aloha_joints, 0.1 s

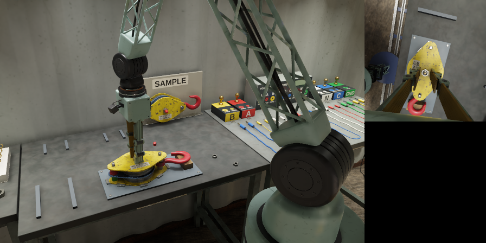R joints 65 31 126 0 23 -70, 282 -540 102, 0 0 -100, 9 -100 0, 35. Torso joints 147. Camera 520 376 694, -38 -82 -44, -91 42 1
[1.135, 0.543, 2.206, 0.004, 0.394, -1.225, 0.20, 0.147]

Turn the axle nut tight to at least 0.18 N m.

[1.135, 0.543, 2.206, 0.004, 0.394, -1.224, 0.06, 0.147]
